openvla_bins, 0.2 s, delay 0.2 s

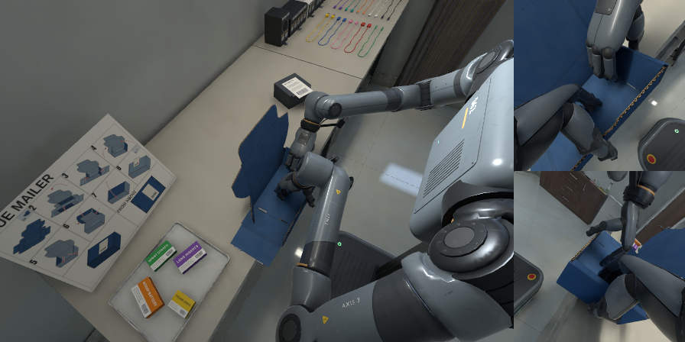R 160 -21 889, 1 59 81, -52 69 -50, 37, tips 17 23 123, 26 76 124, 6 77 124, -15 74 121. L 138 85 812, 30 70 65, 66 34 -67, 79, tips 17 2 124, 28 -94 127, 6 -94 124, -17 -93 121. Base. Camera 1565, -4 -55 -84

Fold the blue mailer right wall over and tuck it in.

128 129 130 136 131 126 48 129 132 128 128 127 128 128 127 128 128 127 127 128 128 128 128 128 128 212 128 128 128 128 128 128 128 128 128 128 128 128 128 128 128
